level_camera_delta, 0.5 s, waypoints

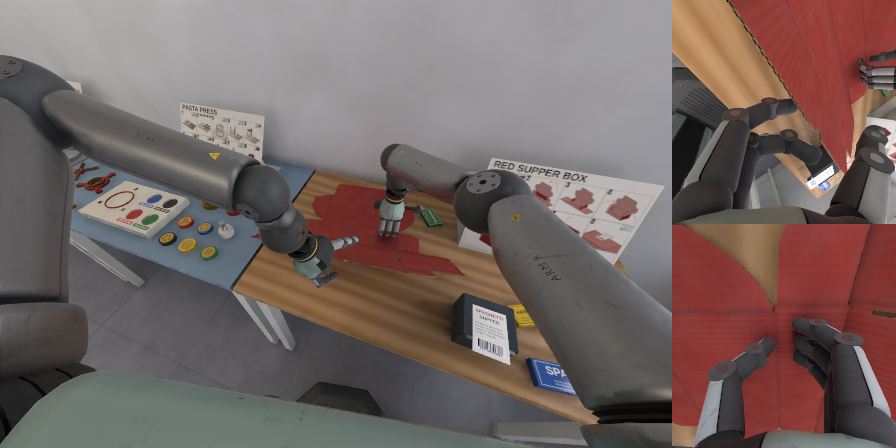R 183 620 534, 0 100 0, -14 0 -99, 20, tips 0 -19 145, 23 18 147, 0 18 147, -23 17 147. L -17 492 293, 28 93 25, 71 -38 59, 60, tips 0 99 130, 23 5 137, 0 22 97, -23 0 140. Base. Camera 641, 0 74 67, 100 0 0

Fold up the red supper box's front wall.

R501515499500500500501t500498501i500499500m500498500r500500500 L501505499500500500501t500500501i500501500m500500500r500501499 B500500500
